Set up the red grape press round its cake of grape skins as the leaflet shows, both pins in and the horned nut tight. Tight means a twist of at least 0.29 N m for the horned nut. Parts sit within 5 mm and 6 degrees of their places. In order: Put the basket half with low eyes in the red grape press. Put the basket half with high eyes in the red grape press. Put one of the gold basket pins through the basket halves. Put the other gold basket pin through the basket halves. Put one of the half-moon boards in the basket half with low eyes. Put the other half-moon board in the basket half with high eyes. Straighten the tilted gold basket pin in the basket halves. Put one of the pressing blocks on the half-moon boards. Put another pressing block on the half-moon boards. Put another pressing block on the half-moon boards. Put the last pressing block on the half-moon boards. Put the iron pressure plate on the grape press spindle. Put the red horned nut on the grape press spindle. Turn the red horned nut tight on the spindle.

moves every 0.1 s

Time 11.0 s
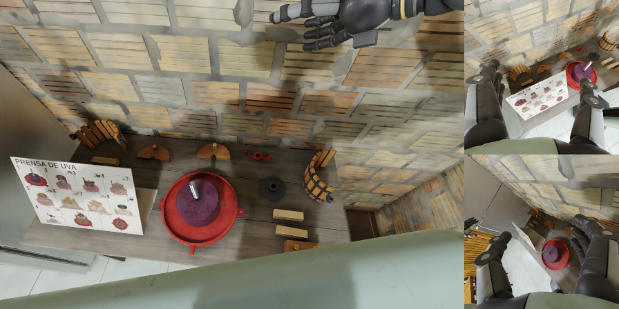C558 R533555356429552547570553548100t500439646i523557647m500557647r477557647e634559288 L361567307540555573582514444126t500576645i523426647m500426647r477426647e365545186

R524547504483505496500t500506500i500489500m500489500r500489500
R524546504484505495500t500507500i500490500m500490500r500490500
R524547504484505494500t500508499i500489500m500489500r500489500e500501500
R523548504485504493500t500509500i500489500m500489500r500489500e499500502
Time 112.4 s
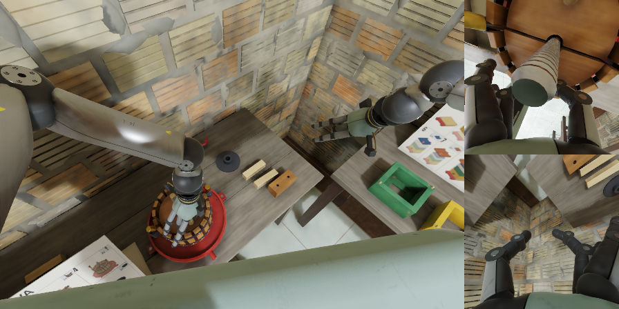C558 R591636361498591542400500494034t500473645i523603629m500525646r477598633e639548276 L466676301488598483563521575013t500516644i523421645m500486646r477416643e418559311

L499504499
L499502499
hold
hold
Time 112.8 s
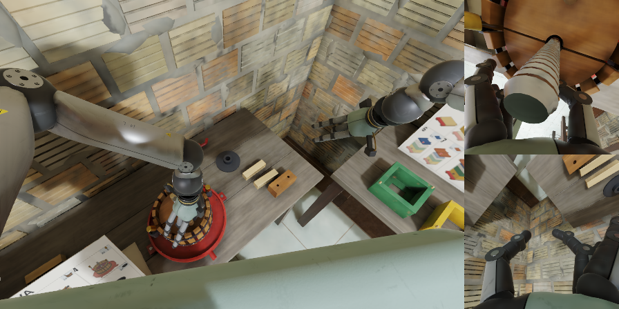C558 R591636361498591542400500494034t500473645i523603629m500525646r477598633e639548276 L466678301488598484563520575013t500516644i523421645m500486646r477416643e418560311

L499500498t500487495i500501500m500520491r500498499
Lt500501500i500501500m500501500r500499500
Li500499500m500499500
Li500499500
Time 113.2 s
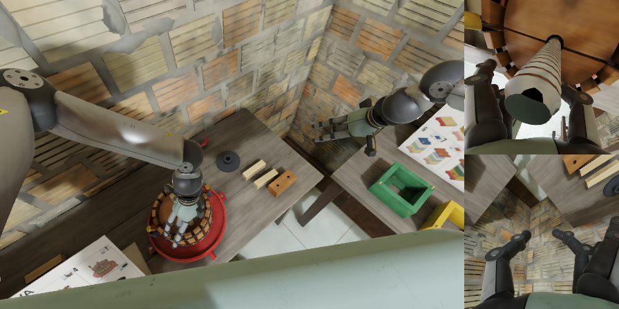C558 R591636361498591542400500494034t500473645i523603629m500525646r477598633e639548276 L466678301488598484563520575018t500519645i523421645m500483647r477416643e418560311

Lt500500499r500501500
Lt500501500i500499499m500499500r500499500
Lt500505500i500495497m500495500r500497498
Lt500510500i500487492m500490500r500489493
Lt500512500i500486492m500488500r500489492
Li500488492m500492500r500490493
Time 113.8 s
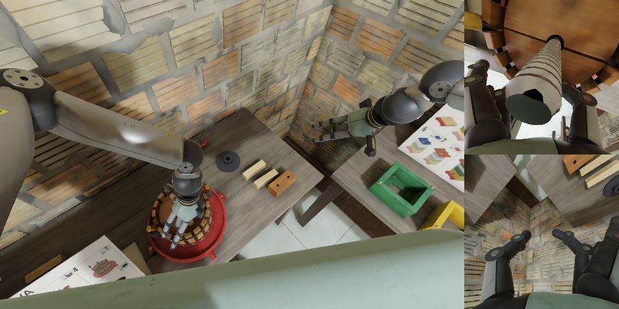C558 R591636361498591542400500494034t500473645i523603629m500525646r477598633e639548276 L465678301488598484563520575033t500526644i523411639m500475647r477407637e418560311

Lt500508501i500491494
Lt500506501i500492494r500495496
Lt500506501r500496496
Li500495496r500496496
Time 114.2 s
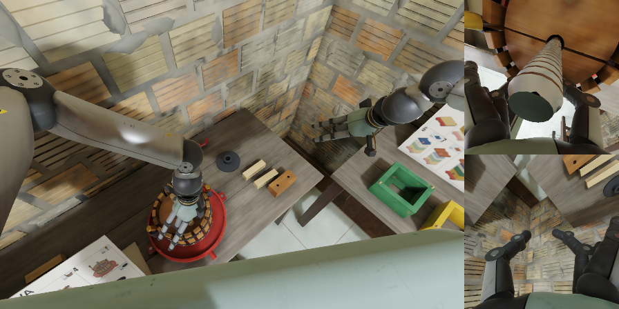C558 R591636361498591542400500494034t500473645i523603629m500525646r477598633e639548276 L465678301488598484563520575041t500530644i523401632m500471647r477403634e418560311

Lt500506501
hold
L500494499
L499483499
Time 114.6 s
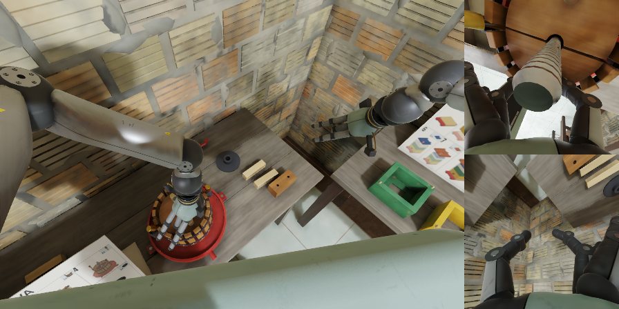C558 R591636361498591542400500494034t500473645i523603629m500525646r477598633e639548276 L466676301488598484563520575045t500534645i523398629m500471647r477404635e418559311

L495473498501505500500t500499500
L489467497504513498500t500497500
L483471495507519496500
L479481493508524495500t500497500
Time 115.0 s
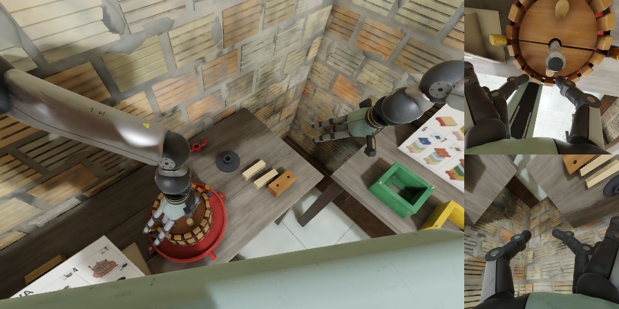C558 R591636361497591542400500494034t500473645i523603629m500525646r477598633e639548276 L460664300490599494579512561043t500532645i523398629m500471647r477404635e411548309

L478492493507526495500e469496487
L478497494507526494500e457509480
L477500494507526493500e445517470
L477500494506526492500e441519458
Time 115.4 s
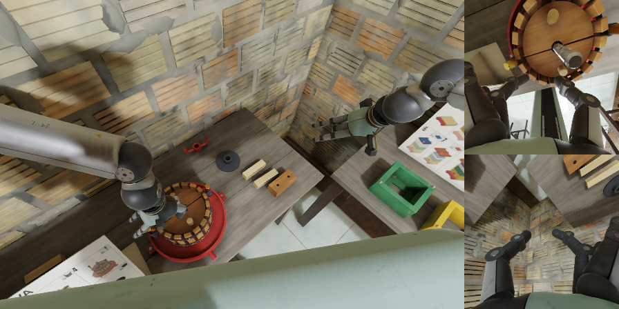C558 R591635361497591542400500494034t500473645i523603629m500525646r477598633e639548276 L451662298499600507597499526042t500531645i523398629m500471647r477404635e393550300

L477500493505526491500e440516448
L477500494505526491500e443515440
L477500495504526490500e449512434
L476500494503526490500
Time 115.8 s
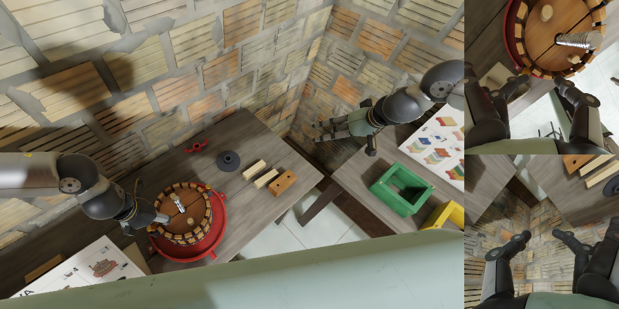C558 R591635361498591542400500494034t500473645i523603629m500525646r477598633e640548276 L442662296517598510598485486042t500531645i523398629m500471647r477404635e369556275

L477501495502525490500
L480504496501524491500
L485505498500518493500
L493503499500508496500
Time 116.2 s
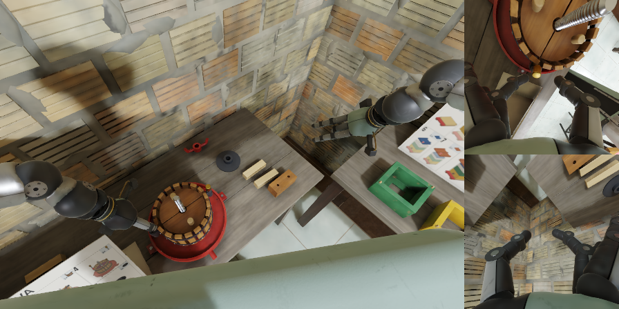C558 R591635361498591542400500494034t500473645i523603629m500525646r477598633e640548276 L435664295530595504587474458042t500531645i523398629m500471647r477404635e360556257

L499500499
hold
hold
hold
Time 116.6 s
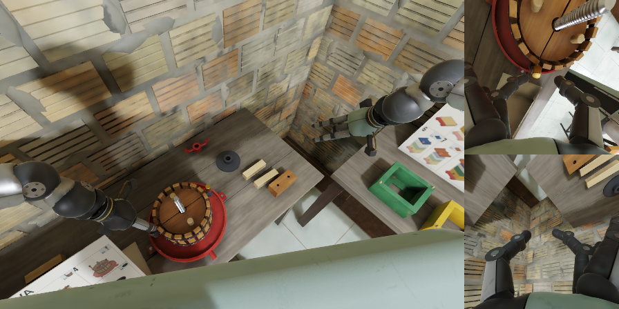C558 R591635361498591542400500494034t500473645i523603629m500525646r477598633e639548276 L434664294530595504587474458042t500531645i523398629m500471647r477404635e359556256

L498509498t500498500m500502500r500494494
L496517498501500499500t500494500m500505500
L498519498m500505500
L500516498t500494500m500505500
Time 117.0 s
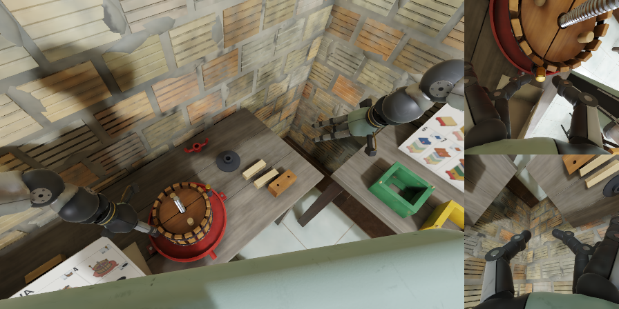C558 R591635361498591542400500494034t500473645i523603629m500525646r477598633e640548276 L434671294531595505587474458033t500526645i523398629m500475647r477402634e360559256

L502513498t500494500m500505500
L503509499t500494500m500505500
L502504500t500494500m500505500
L500501499t500494500m500505500
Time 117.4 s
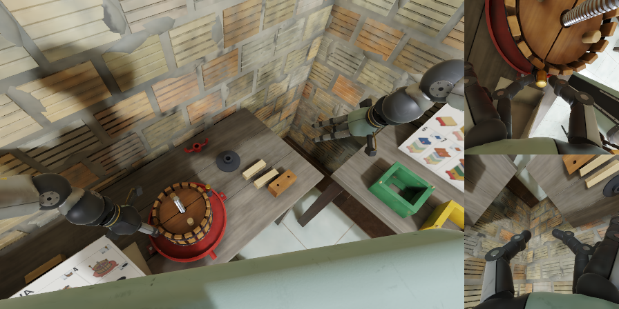C558 R591635361498591542400500494034t500473645i523603629m500525646r477598633e639548276 L435674294531595505587474458021t500520645i523398629m500481647r477402633e361561258

Lt500494500m500505500
Lt500494500m500505500
Lt500499500m500502500
Lt500493497i500502502m500511496r500496497
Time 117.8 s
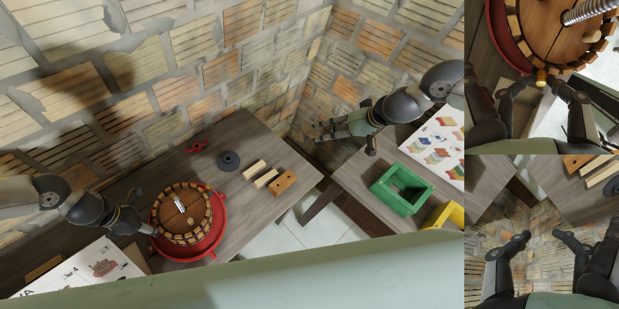C558 R591635361498591542400500494034t500473645i523603629m500525646r477598633e639548276 L435674294531595505587474458016t500517646i523398629m500483647r477402633e361561258

Lt500486494i500506505m500522490r500499499
Lt500481491m500529485r500503502
Li500506505r500507505
Lt500481491i500506505r500506505
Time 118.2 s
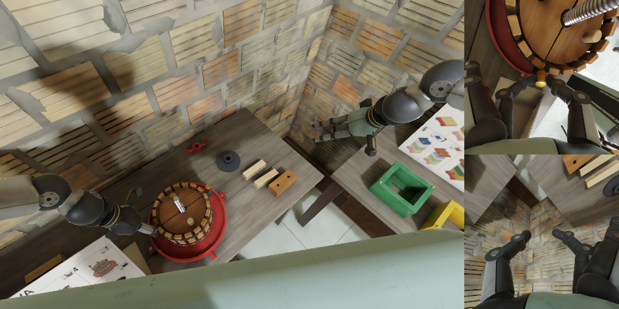C558 R591635361498591542400500494034t500473645i523603629m500525646r477598633e640548276 L435674294531595505587474458012t500515645i523404635m500485646r477405636e361561258

Li500507505m500528486r500507505
Li500507505r500507504
hold
L498495498t500482492i500505503r500506503
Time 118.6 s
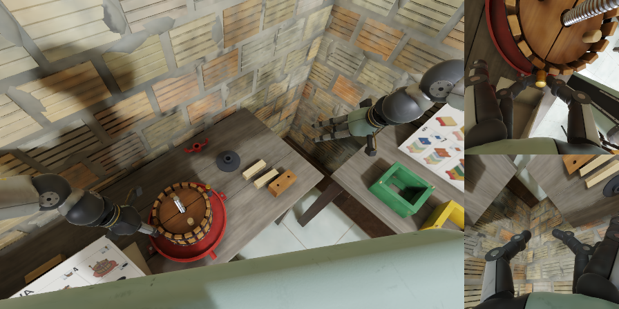C558 R591635361498591542400500494034t500473645i523603629m500525646r477598633e640548276 L434674294531595505587474458012t500515644i523411640m500485646r477413640e361561258

L497491497500501501500r500507504
L497489496498501503500
L498486496496501505500i500503502r500506503e503490512
L499483497494503508500e511486527
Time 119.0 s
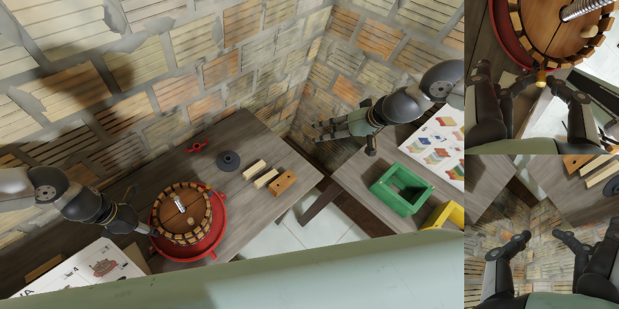C558 R591635361498591542400500494034t500473645i523603629m500525646r477598633e640548276 L433669293526597501587477457012t500515645i523415642m500485646r477420644e361559259

L500482498491503512500e517487539
L501484499490503514500e524489546
L502487499490503514500i500499499r500501500
L501490499490502514500
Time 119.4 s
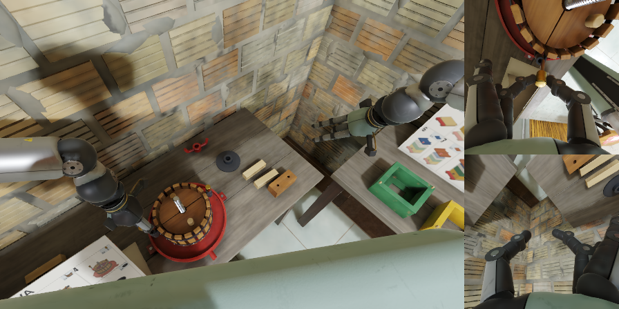C558 R591636361498591542400500494034t500473645i523603629m500525646r477598633e639548276 L433663292506599486589488456012t500515644i523416643m500485646r477422645e369553276

L501493498489502515500
L501493499489501515500i500502501
L501494499491501513500
L501496499495501508500
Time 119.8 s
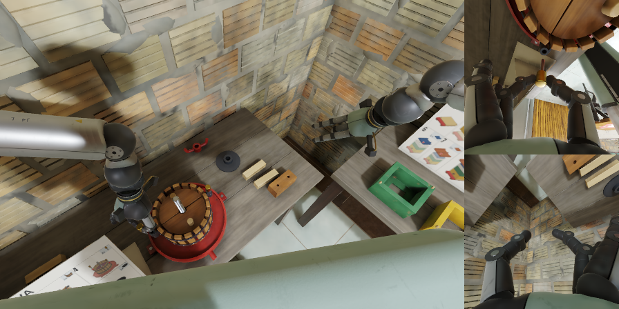C558 R591636361498591542400500494034t500473645i523603629m500525646r477598633e639548276 L433660292487595472590500456012t500515644i523417643m500485646r477422645e384552293

L500498498498500503500
Li500502501m500529485
L498500498
hold
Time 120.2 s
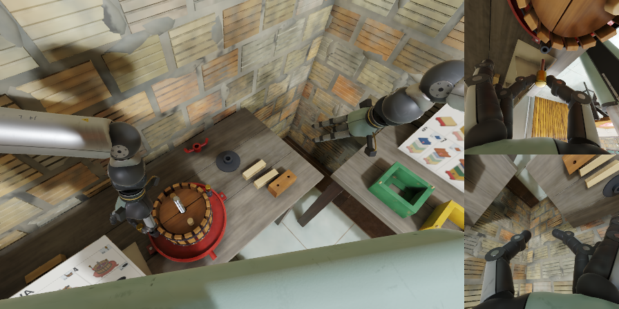C558 R591635361498591542400500494034t500473645i523603629m500525646r477598633e640548276 L433660291486595471590500456012t500515645i523419644m500485646r477422645e386552295

hold
L500500500
hold
hold
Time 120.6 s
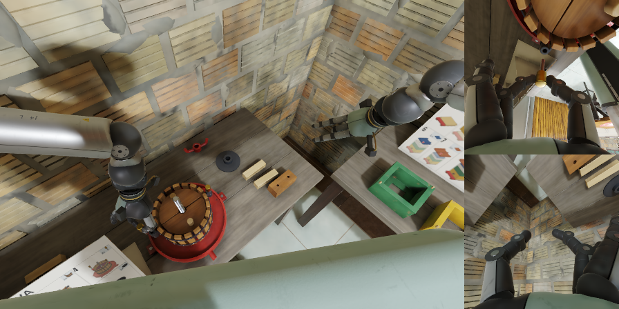C558 R591636361498591542400500494034t500473645i523603629m500525646r477598633e639548276 L433660292486595471590500456012t500515645i523419644m500485646r477422645e386552295

hold
L503503501505500501500
L507506503509500501500
L506505502506500501500
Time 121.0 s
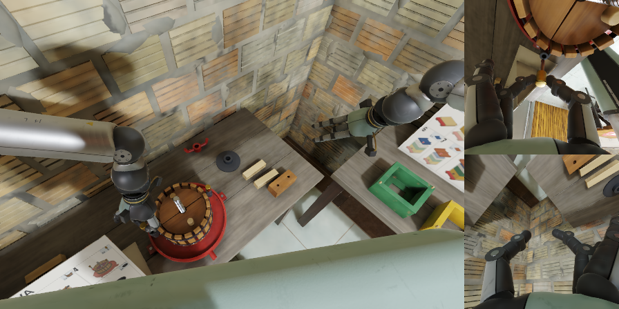C558 R591635361498591542400500494034t500473645i523603629m500525646r477598633e639548276 L435662293484596478590504456012t500515645i523419644m500485646r477422645e387553296

hold
hold
hold
hold
hold
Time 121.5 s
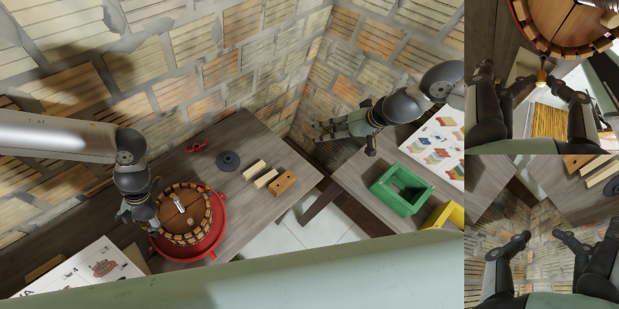C558 R591636361498591542400500494034t500473645i523603629m500525646r477598633e639548276 L436662293484596478590505456012t500515645i523419644m500485646r477422645e388553296

L499499498
hold
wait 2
L499501499
L499503499
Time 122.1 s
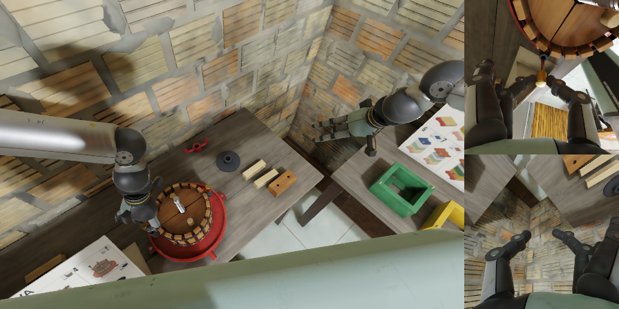C558 R591636361498591542400500494034t500473645i523603629m500525646r477598633e639548276 L435662293484596478590505456012t500515645i523419644m500485646r477422645e388553296

L499504498
L499504498
L499505499
L499505499
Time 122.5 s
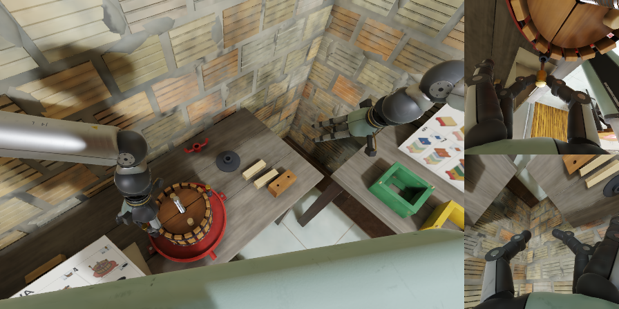C558 R591636361498591542400500494034t500473645i523603629m500525646r477598633e639548276 L435665293484596478590505456012t500515645i523419644m500485646r477422645e388555296

L499504499
L499504499
L499505499
L499505500
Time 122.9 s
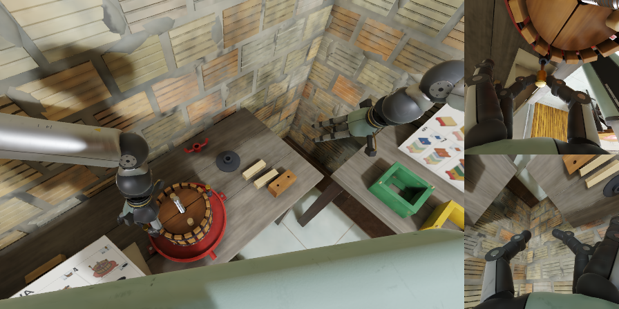C558 R591636361498591542400500494034t500473645i523603629m500525646r477598633e639548276 L435667293484596478590505456012t500515644i523419644m500485646r477422645e388556297

L499505500
L498505500
L498504500
L499504500
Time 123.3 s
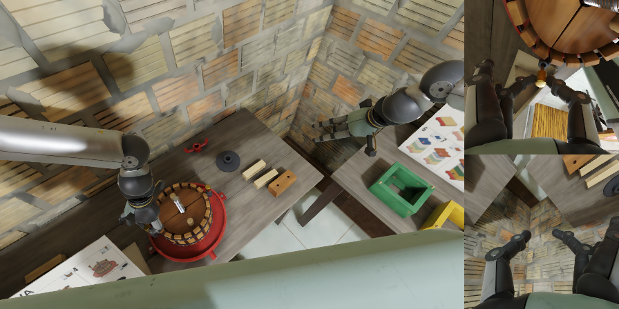C558 R591636361498591542400500494034t500473645i523603629m500525646r477598633e639548276 L435669293484596478590505456012t500515645i523419644m500485646r477422645e389558297

L499505499
L499505499
L499505498
L499505498
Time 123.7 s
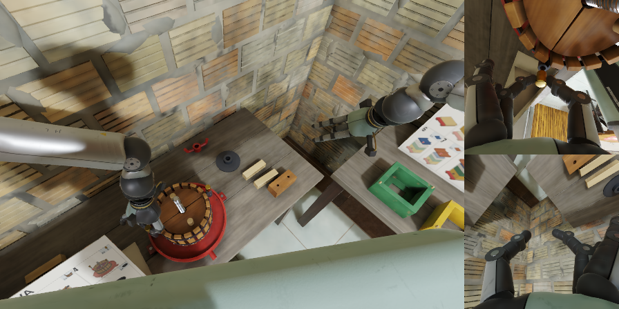C558 R591636361498591542400500494034t500473645i523603629m500525646r477598633e639548276 L435672293484596478590505456012t500515645i523419644m500485646r477422645e389559297

L499504499
L500504499
L499505499
L499505499
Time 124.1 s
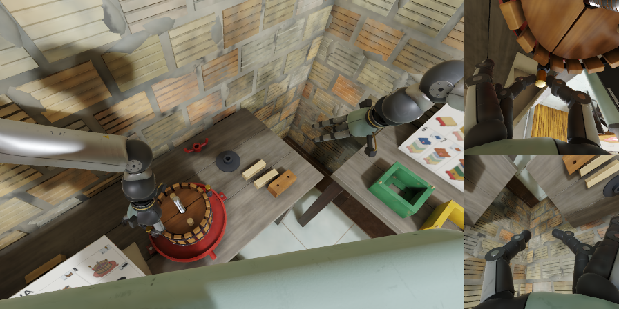C558 R591636361498591542400500494034t500473645i523603629m500525646r477598633e639548276 L435674293484596478590505456012t500515645i523419644m500485646r477422645e390561297

L499505499
L499505499
L499503499
L499499499
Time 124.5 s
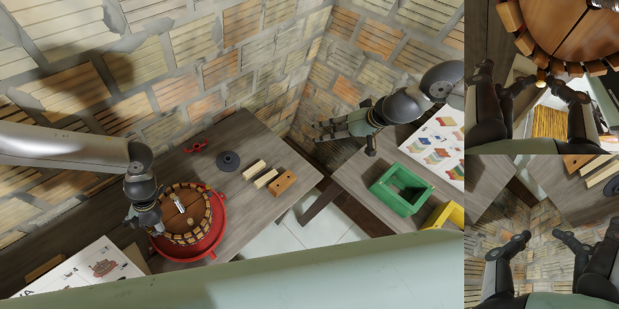C558 R591636361497591542400500494034t500473645i523603629m500525646r477598633e639548276 L435676293484596478590505456012t500515644i523419644m500485646r477422645e390562297

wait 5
L499500499t500484493i500501500m500526487
Lt500493497m500513495
Lt500501500i500499500m500500501
Li500499500m500499500
hold
Lt500501500m500500499
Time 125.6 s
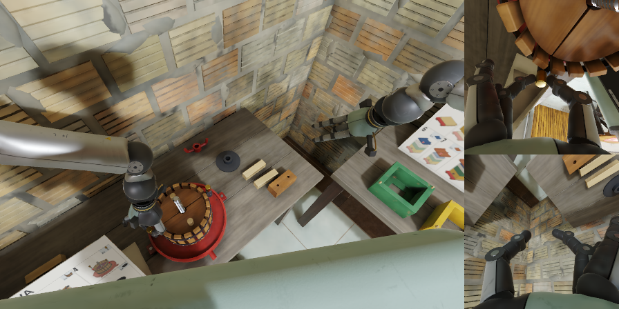C558 R591636361498591542400500494034t500473645i523603629m500525646r477598633e639548276 L435676293484596478590505456017t500517645i523419644m500483647r477422645e390562297

Lt500502500i500499499m500499500r500498499
Lt500506500i500495497m500495500r500494497
Lt500511500i500488493m500491500r500485492
Lt500512500i500487491m500489500r500483490
Lt500512500i500489492m500488500
